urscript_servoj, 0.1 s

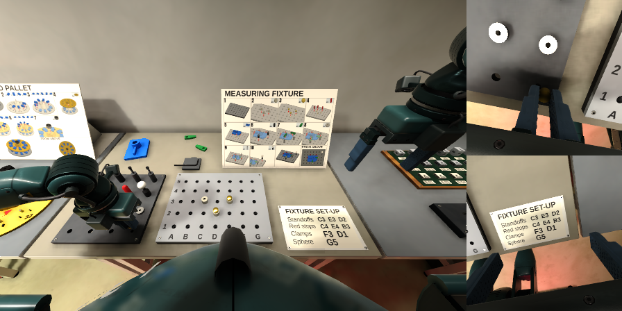R joints 112 75 -88 125 -71 106 -127, 332 -306 243, 0 0 -100, 0 -100 0, 110. L joints 92 79 -108 139 -102 79 -119, 287 283 52, 0 0 -100, 0 -100 0, 14. Torso joints 398. Base. Head 0 44. Camera 111 0 480, 72 0 -69, 0 -100 0
servoj([1.9590, 1.3042, -1.5307, 2.1787, -1.2467, 1.8477, -2.2205]) # right
rq_move(0) # right
servoj([1.6136, 1.3853, -1.8926, 2.4252, -1.7768, 1.3813, -2.0822]) # left
rq_move(222) # left
set_torso([0.398])
set_base([0.000, 0.000, 0.0000])
set_head([-0.0003, 0.7671])

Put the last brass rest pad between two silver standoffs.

servoj([1.9617, 1.3026, -1.5293, 2.1760, -1.2438, 1.8508, -2.2206]) # right
servoj([1.7121, 1.2127, -1.8896, 2.4020, -1.6719, 1.4096, -1.9525]) # left
rq_move(254) # left
set_torso([0.397])
set_base([0.000, 0.000, -0.0001])
